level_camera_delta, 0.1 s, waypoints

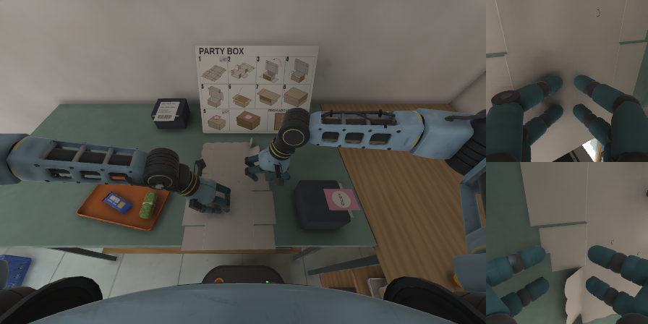R 61 485 286, -25 97 0, -97 -25 0, 37, tips 19 -27 111, 19 26 111, -19 27 111, -19 -26 111. L -63 498 200, 48 88 0, 88 -48 0, 11, tips 19 15 131, 19 -12 130, -19 -12 130, -19 15 131. Base. Head 0 54. Camera 517, 0 81 58, 100 0 0

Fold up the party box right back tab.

R501500501500500500499t500500500i500499500m500500500r500500500 L500502499500500500503i500496502m500496502r500500501 B500500500 E500500
